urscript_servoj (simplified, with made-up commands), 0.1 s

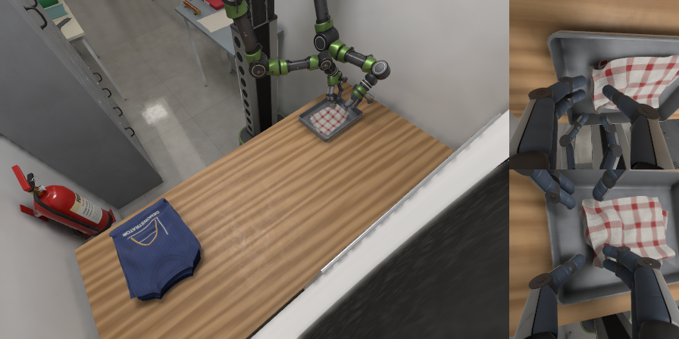R joints -55 6 89 -1 -57 134, 428 156 64, 46 -18 -87, -2 -98 19, 25, tips 0 -22 146, 12 21 146, -12 20 147. L joints 4 16 77 46 -104 96, 523 162 72, -19 -9 -98, -2 -100 9, 23, tips 0 21 145, 12 -20 147, -12 -19 147. Torso joints 707. Base. Camera 1053 -772 1049, -46 25 -85, 59 81 -8
right: servoj([-0.9623, 0.1093, 1.5480, -0.0212, -0.9963, 2.3352])
right: rq_move(205)
right: set_thumb([0.000, -0.022, 0.146])
right: set_index([0.012, 0.021, 0.146])
right: set_middle([-0.012, 0.020, 0.147])
left: servoj([0.0617, 0.2847, 1.3526, 0.7986, -1.8194, 1.6792])
left: rq_move(208)
left: set_thumb([0.000, 0.021, 0.145])
left: set_index([0.012, -0.020, 0.147])
left: set_middle([-0.012, -0.019, 0.147])
set_torso([0.707])
set_base([0.000, 0.000, 0.0000])

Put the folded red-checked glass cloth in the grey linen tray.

right: servoj([-0.9500, 0.0855, 1.6196, 0.0096, -1.0125, 2.3235])
right: set_index([0.012, 0.020, 0.146])
left: servoj([0.0651, 0.3050, 1.3664, 0.7919, -1.8467, 1.7015])
left: set_middle([-0.012, -0.020, 0.147])
set_base([0.000, 0.000, 0.0001])
